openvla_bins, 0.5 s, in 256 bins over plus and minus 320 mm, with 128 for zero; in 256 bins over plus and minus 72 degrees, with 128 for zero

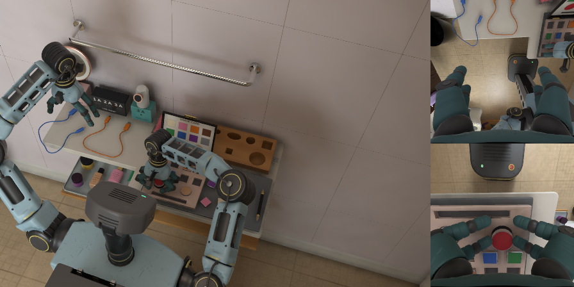R -195 150 1728, -10 70 71, -96 -26 12, 29, tips 19 -22 109, 19 23 109, -19 23 109, -19 -23 110. L -421 -94 1522, -6 58 81, 94 29 -15, 112, tips 19 66 131, 19 -66 131, -19 -66 131, -19 66 131. Base. Camera 1525, 6 -58 -81

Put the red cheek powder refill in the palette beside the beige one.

128 130 128 128 128 128 85 128 126 129 128 130 129 128 130 130 128 126 130 128 128 128 128 128 128 255 128 128 128 128 128 128 128 128 128 128 128 128 128 128 128
